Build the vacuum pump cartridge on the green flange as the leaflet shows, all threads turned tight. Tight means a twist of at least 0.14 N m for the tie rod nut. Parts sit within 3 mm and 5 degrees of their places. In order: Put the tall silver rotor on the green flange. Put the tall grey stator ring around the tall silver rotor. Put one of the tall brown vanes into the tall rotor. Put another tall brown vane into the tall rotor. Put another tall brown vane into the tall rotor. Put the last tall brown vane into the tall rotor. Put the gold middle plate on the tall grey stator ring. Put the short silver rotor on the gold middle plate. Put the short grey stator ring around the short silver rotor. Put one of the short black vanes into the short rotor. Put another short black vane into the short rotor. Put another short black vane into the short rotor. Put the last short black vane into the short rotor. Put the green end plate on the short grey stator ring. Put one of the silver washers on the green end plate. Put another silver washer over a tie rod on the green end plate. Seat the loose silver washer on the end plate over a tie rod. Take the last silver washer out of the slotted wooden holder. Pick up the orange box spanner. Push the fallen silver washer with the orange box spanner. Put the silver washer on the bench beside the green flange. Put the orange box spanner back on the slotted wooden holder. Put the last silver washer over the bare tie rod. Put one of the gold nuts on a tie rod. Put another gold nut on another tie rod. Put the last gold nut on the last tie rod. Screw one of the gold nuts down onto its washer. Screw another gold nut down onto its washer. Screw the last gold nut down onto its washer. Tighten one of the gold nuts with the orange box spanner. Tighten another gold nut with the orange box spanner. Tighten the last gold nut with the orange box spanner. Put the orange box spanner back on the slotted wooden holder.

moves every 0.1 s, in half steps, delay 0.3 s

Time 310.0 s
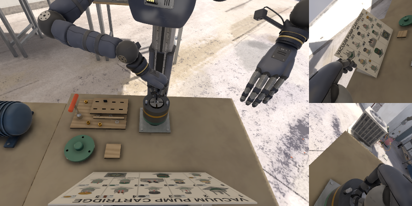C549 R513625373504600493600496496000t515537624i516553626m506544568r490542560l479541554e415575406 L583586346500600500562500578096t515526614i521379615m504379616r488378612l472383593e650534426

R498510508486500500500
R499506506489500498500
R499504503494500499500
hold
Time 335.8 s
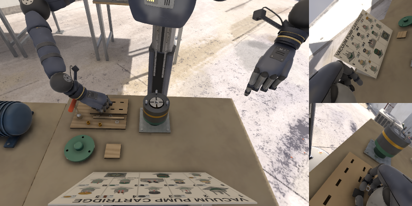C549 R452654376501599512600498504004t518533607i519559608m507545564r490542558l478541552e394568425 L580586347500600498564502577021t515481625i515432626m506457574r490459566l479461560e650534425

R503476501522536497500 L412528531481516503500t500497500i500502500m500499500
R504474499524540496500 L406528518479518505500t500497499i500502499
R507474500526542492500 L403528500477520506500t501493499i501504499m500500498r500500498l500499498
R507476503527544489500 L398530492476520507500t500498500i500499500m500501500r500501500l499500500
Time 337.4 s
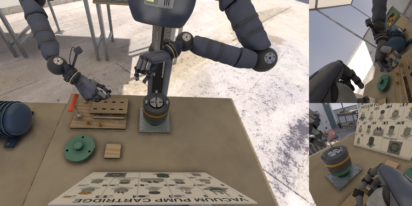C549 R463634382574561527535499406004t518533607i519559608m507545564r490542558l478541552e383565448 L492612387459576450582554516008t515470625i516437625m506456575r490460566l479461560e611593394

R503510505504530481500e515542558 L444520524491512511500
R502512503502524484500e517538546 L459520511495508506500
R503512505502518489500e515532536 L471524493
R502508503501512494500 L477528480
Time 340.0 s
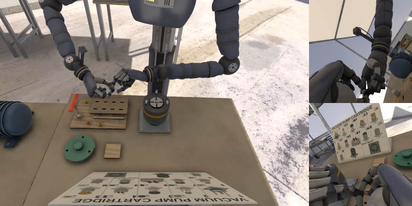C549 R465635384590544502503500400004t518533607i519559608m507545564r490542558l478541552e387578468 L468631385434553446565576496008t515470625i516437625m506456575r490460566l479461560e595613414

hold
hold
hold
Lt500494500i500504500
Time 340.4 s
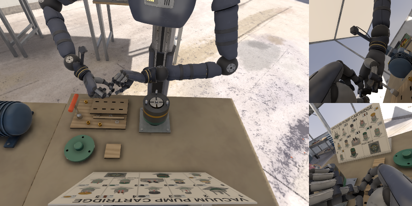C549 R465635384590544502503500400004t518533607i519559608m507545564r490542558l478541552e387578468 L467632385435553446565576496008t515470625i516437625m506456575r490460566l479461560e594613414

hold
Lt500494500i500505500
Lt500495500i501505500
Lt500495500i501505500
Lt500495500i501505500
Lt500499499i500501499
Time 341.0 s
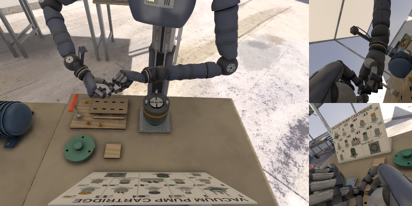C549 R465635384590544502503500400004t518533607i519559608m507545564r490542558l478541552e387578468 L467632385435553446565576496000t515463625i516443626m506456575r490460566l479461560e594613414

Lt500495498i500505498m500500498r500500499l500500499
Lt501494497i501506497m500500497r500500497l500500497
Lt500494498i501506498m500500497
Lm500500497r500500497l501500497
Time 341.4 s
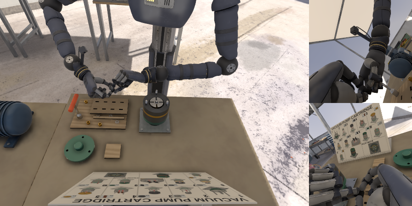C549 R465635384590544502503500400004t518533607i519559608m507545564r490542558l478541552e387578468 L467632385435553446565576496000t515461625i516444625m506456574r490460566l479461560e594613414

Lm500500497r500500497l501499498
Lm500500497r500500497l501499498
Rt500501499i500498499
Rt500500499i500499500 Lm500500497r500499498l500499498
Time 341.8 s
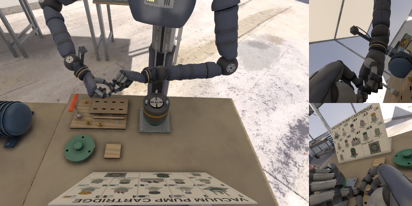C549 R465635384590544502503500400004t518532607i519559608m507545564r490542558l478541552e387578468 L467632385435553446565576496000t515461624i516445625m506456571r490460563l479461556e594613414

Rt500498500i500502500
Rt500497500i500503500
Rt500495501i500506500m500500501r500500501l500500501
Rt500495500i499507500m500499505r500500502l500500503
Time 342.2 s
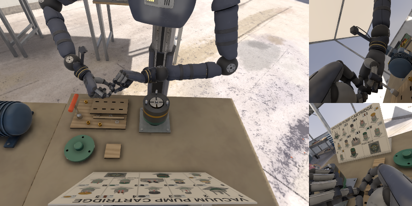C549 R465635384590544502503500400005t518532606i519559608m507545564r490542558l478541552e387578468 L467632385435553446565576496000t515461624i516445625m506456567r490459560l479459554e594613414

Ri499506500m500500506
Rt499498500m500500506r500497504l501498505
Rm500500505r500497504l501498503
Rl500499502
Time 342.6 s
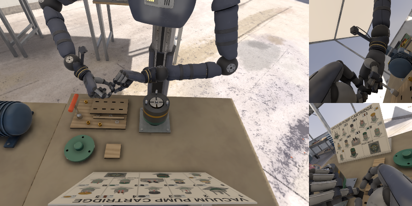C549 R465635384590544502503500400013t518527607i518566608m507544567r490542559l478541554e387578468 L467632385435553446565576496000t515461624i516445625m506456566r490459559l479459553e594613414

Rr500500502l500500502
Rm500500501
Rr500501501
Rr500501501
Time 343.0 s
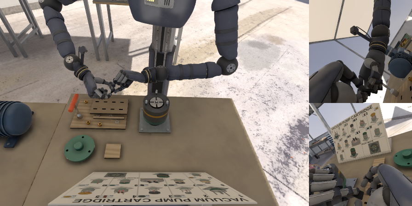C549 R465635384590544502503500400016t517525607i518568608m507544574r490539564l478539559e387578468 L467632385435553446565576496000t515461624i516445625m506456566r490459559l479459553e594613414

Rr500501501
R497498499r500501501
R494496499
R490494500 L503498501
R486492500e500500510 L506496501
R478490500e499498513 L507492500
R471486500e497494514 L510488500
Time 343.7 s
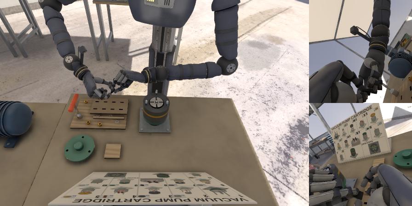C549 R464635384590544502503500400016t517525607i518568608m506544574r490540566l478539559e386578468 L467632385435553446565576496000t515461624i516445625m506456566r490459559l479459553e594613414

R476478500499500503500e493484512 L516484502
R488466501500498510500e486470505 L520482501
R494448499501496519500 L525480498501500497500
R493434500499496527500 L533480488500498490500
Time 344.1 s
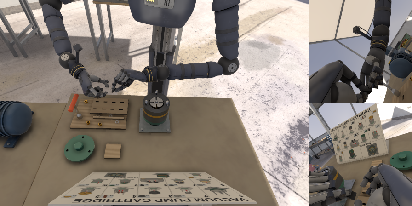C549 R458631384589545502503500400016t517525607i518568608m506544574r490540566l478539559e385576471 L470629385435553446565576496000t515461624i516445625m506456566r490459559l479459553e597612415

R484426501497494531500 L539478479502498484500
R472424502499494534500 L547476473503498479500
R461424503499494537500 L555472467502498474500
R443426505496494541500 L568466461504496466500
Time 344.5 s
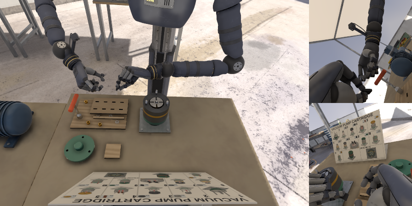C549 R456619384579561505506499400016t517525607i518568608m506544574r490540566l478539559e379559469 L477625382439558446570572497000t515461624i516445625m506456566r490459559l479459553e603608410

R428432508496494544500 L579460456505494461500
R417442510494494545500 L585460454505496458500
R413450511495492542500 L582464454505496458500t502495499e541380439
R410454510496492541500 L571472459506494459500e525394452
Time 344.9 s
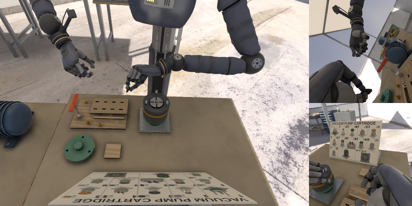C549 R443603385556582506510500401016t517525607i518568608m506544574r490540566l478539559e377545475 L492618374456571445585553501000t515461624i516445625m506456566r490459559l479459553e614589392

R410458510495494539500 L559488465507494461500
R416462508494494538500 L542512474505496465500
R426466509495494535500 L526528485505496472500
R438470508495496528500 L512532492503498483500
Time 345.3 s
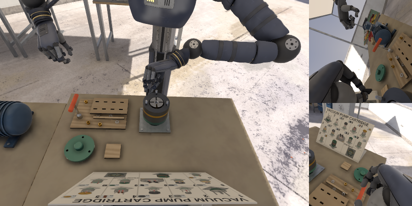C549 R425595387531595505515500401016t517525607i518568608m506544574r490540566l478539559e379537484 L508613366479582447596528505000t516461625i516445625m506456566r490459559l479459553e621566381

R450476505496496522500 L503528498502498492500
R463484503497496517500
R475488502498498511500 L500504500
hold
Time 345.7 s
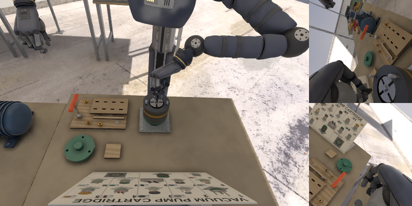C549 R407587389505600501519500402016t517525607i518568608m506544574r490540566l478539559e380534489 L513619363495586449599510508000t516461625i516445625m506456566r490459559l479459553e618565379

Lt500494498
hold
hold
L498506497503508493500
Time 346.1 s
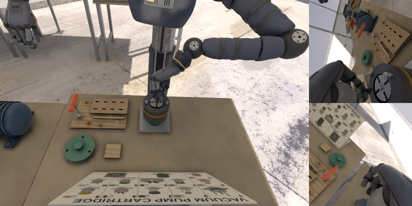C549 R403586389500600500520500402016t517525607i518568608m506544574r490540566l478539559e380533490 L513620363496586449599510508000t516461625i516445625m506456566r490459559l479459553e618565379

L496514493505514487500
L497516495
L499516498502502496500
L501512502
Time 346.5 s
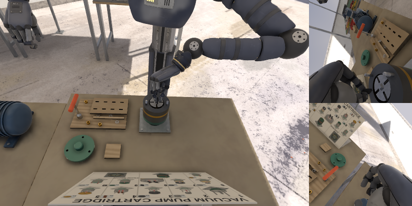C549 R404586389500600500520500402016t517525607i518568608m506544574r490540566l478539559e380533490 L513621362496587450600507504000t515461624i516445625m506456566r490459559l479459553e617563377

L501510502
L500508500
L500506500
L500506500
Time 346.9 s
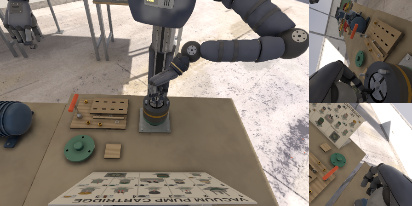C549 R403586389501600500520500402016t517525607i518568608m506544574r490540566l478539559e380533490 L513624362498588452600503502000t515461624i516445625m506456566r490459559l479459553e616564377

R498500501 L500506500
hold
hold
hold
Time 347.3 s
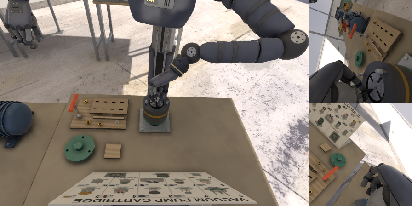C549 R403586389501600500520500402016t517525607i518568608m506544574r490540566l478539559e380533490 L513625362498588452600503502000t515461624i516445625m506456566r490459559l479459553e616565377

L499506503
L499512503
hold
hold
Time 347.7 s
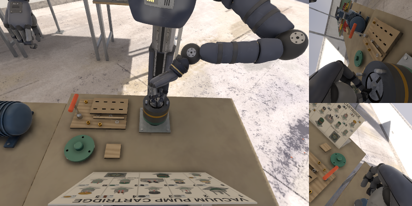C549 R403586389500600500520500402016t517525607i518568608m506544574r490540566l478539559e380533490 L513626362498588452600503502000t515461624i516445625m506456566r490459559l479459553e616566377

hold
L501500502
L499500503
hold
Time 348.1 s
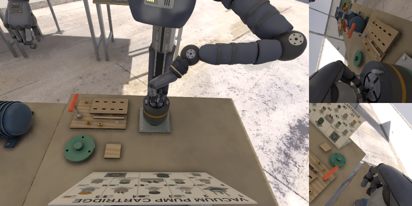C549 R403586389500600500520500402016t517525607i518568608m506544574r490540566l478539559e380533490 L513627362498588452600503502000t515461624i516445625m506456566r490459559l479459553e616566377

hold
hold
Lt500497499i500503499
Lt501500500i500501500
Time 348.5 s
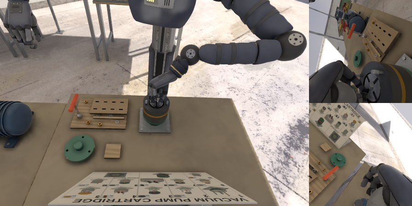C549 R403586389501600500520500402016t517525607i518568608m506544574r490540566l478539559e380533490 L513627363498588452600503502000t515461624i516445625m506456566r490459559l479459553e616566377

Lt500502500i500498500
Lt500503500i500497500
Lt500504500i500496500
Lt500504500i499496500
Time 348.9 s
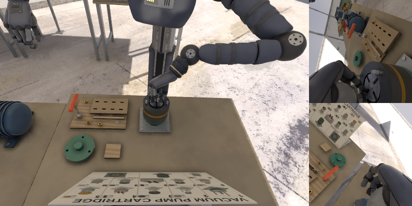C549 R403586389501600500520500402016t517525607i518568608m506544574r490540566l478539559e380533490 L513627363498588452600503502000t515462624i516444626m506456566r490459559l479459553e615566377

hold
Li500499500
Lt500501500m500500502r500500502l500501502
Li500499500m500501505r500500503
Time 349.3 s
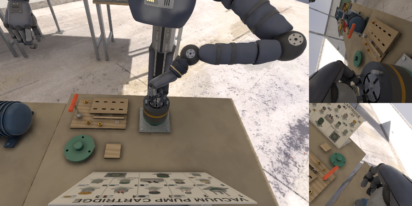C549 R403586389501600500520500402016t517525607i518568608m506544574r490540566l478539559e380533490 L513627363498588452600503502004t515467624i516440625m506456566r490459559l479459553e615566377

L500496500t500501500r499500504
L500486500m500500505l500500502
L500476500m500500502r500500502
L500468500m500500502r500500502l500500502
L500464500l500500502e504476492
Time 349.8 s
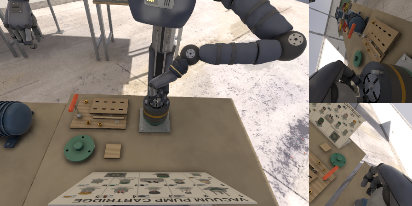C549 R403586389501600500520500402016t517525607i518568608m506544574r490540566l478539559e380533490 L513626363498588452600503502005t515467624i516439625m506457572r490459563l478460556e616566377

L500464500m500500501r500500502e503472491
L502474499r500501501
Lm500500501l501501501
hold
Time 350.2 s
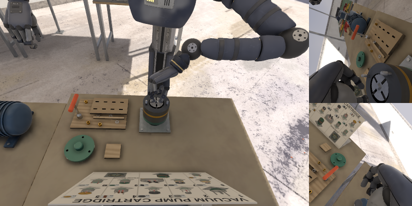C549 R403586389501600500520500402016t517525607i518568608m506544574r490540566l478539559e380533490 L513619363498588452600504502005t515467624i516439625m506457573r490459565l478460558e616561376

hold
Rt500500501i499501502
Rt501495508i498508510
Rt500481516i497522516
Rt500470515i499529513
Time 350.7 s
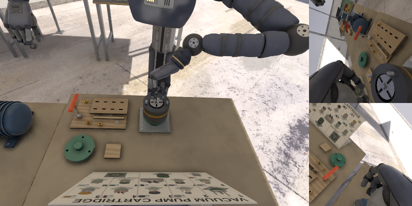C549 R403586389501600500520500402017t517525608i517569610m506544574r490540566l478539559e380533490 L513617363498588452600503502005t515467624i516439625m506457574r490460566l479461559e616560375

Rt501470507i500523505
Rt499482501i501512500
Rt497492499i500506499
Rt497497499
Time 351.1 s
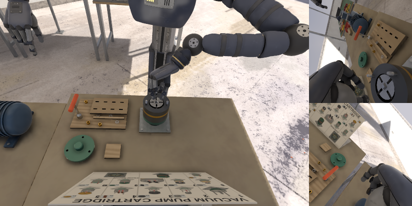C549 R403586389501600500520500402060t518496624i515599625m506544574r490540566l478539559e380533490 L513617363498588452600503502005t515467624i516439625m506457574r490460566l479461559e616560375

hold
R508502497 L501500502503498501500t500509500i499491500
R518508495501502494500 L503498501508494502500t500517500i499483500
R530514494502504492500 L504498499516488502500t500524500i499476500
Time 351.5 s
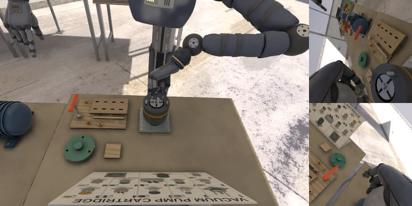C549 R403586389501600500520500402071t515488623i515604624m506544574r490540566l478539559e380533490 L513617363498588452600503502005t515468624i516439625m506457574r490460566l479461559e616560375

R536518492502504489500 L505498497520484501500t500526500i500474500
R544520490503504486500 L506498498523480501500t500525499i500476499
R548522489503504483500 L508498497525476505500t501520498i501482498
R554524487502506482500 L509498496528474505500t500513498i500489498
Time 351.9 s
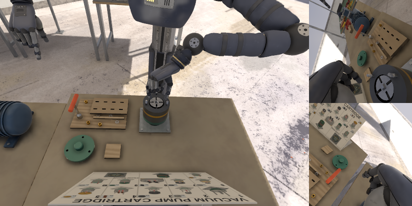C549 R410589388507600501517500402071t515488623i515604624m506544574r490540566l478539559e380535488 L514617363501593463599504513048t515496625i515409626m506457574r490460566l479461559e616559375

R559528487502508482500 L512498497529474507500t500506499i500495499
R564530488503506479500 L512498497530472509500
R568530486503506479500 L513500498531472510500
R568532486503508479500 L513498498531472513500
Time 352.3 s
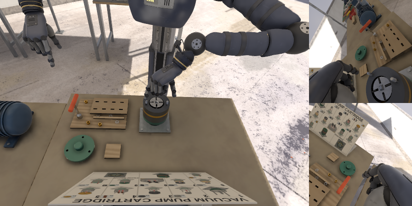C549 R421594385519598503513500401071t515488623i515604624m506544574r490540566l478539559e378539482 L516617363502598481595503530072t515512623i515394624m506457574r490460566l479461559e618558376

R568532486501508477500 L513498498529472514500
R568532486500508478500 L515500497527472515500
R568532486500508478500 L515500497527472518500
R569532487500508478500e502530460 L515500497525472519500
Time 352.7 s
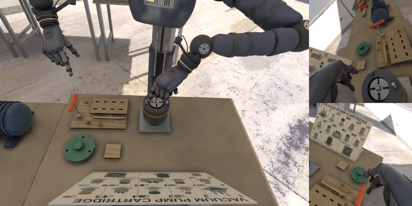C549 R437601382536593503508500400071t515488623i515604624m506544574r490540566l478539559e377545474 L518616363494600504586503551072t515512623i515394624m506457574r490460566l479461559e622558380

R569532487500508478500e506538459 L514502500525472519500
R568532486500506478500e509546460 L514502500523472520500
R568534486500506478500 L516502502523472523500
R568534486500508478500 L516502502521472524500
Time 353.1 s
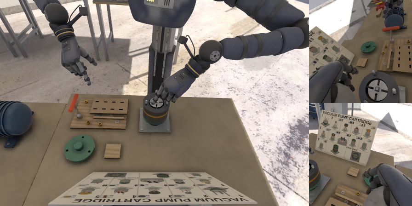C549 R453608379551586501502500400071t515488623i515604624m506544574r490540566l478539559e378553465 L521616364478595521573502569072t515512623i515394624m506457574r490460566l479461559e628558385

R569534487500508478500 L516502502520472525500
R567534488499508477500 L514504503518472526500
R566532487497508478500 L514504503516472528500
R566532487498508479500 L514506503515472529500
